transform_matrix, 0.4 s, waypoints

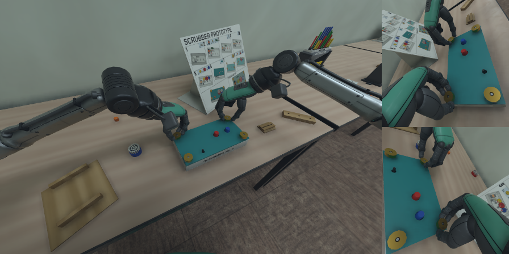R 599 -136 56, 0 0 -100, 31 95 0, 21, tips 15 26 124, 24 62 126, 7 63 125, -10 40 66, -21 39 59. L 514 46 57, 0 0 -100, -77 64 0, 21, tips 15 -28 124, 24 -65 125, 6 -62 125, -10 -40 66, -22 -39 59. Base. Head 0 26. Camera 245 0 369, 69 0 -72, 0 -100 0
right matrix: -0.951 0.310 0.000 0.599 0.310 0.951 0.001 -0.136 0.000 0.001 -1.000 0.056; gripper: 0.021; thumb: 0.015 0.026 0.124; index: 0.024 0.062 0.126; middle: 0.007 0.063 0.125; ring: -0.010 0.040 0.066; little: -0.021 0.039 0.059
left matrix: -0.636 -0.771 -0.003 0.514 -0.771 0.636 0.004 0.046 -0.001 0.004 -1.000 0.057; gripper: 0.021; thumb: 0.015 -0.028 0.124; index: 0.024 -0.065 0.125; middle: 0.006 -0.062 0.125; ring: -0.010 -0.040 0.066; little: -0.022 -0.039 0.059
base: 0.000 0.000 0.000
head: 0.000 0.448

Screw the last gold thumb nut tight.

right matrix: -0.808 0.589 -0.003 0.598 0.589 0.808 0.001 -0.136 0.003 -0.001 -1.000 0.051; gripper: 0.001; thumb: 0.019 0.057 0.114; index: 0.021 0.048 0.120; middle: 0.005 0.046 0.119; ring: -0.010 0.041 0.061; little: -0.020 0.039 0.055
left matrix: -0.845 -0.535 -0.008 0.514 -0.535 0.845 -0.002 0.045 0.007 0.003 -1.000 0.052; gripper: 0.001; thumb: 0.018 -0.055 0.114; index: 0.022 -0.050 0.120; middle: 0.005 -0.051 0.119; ring: -0.010 -0.040 0.062; little: -0.020 -0.040 0.056
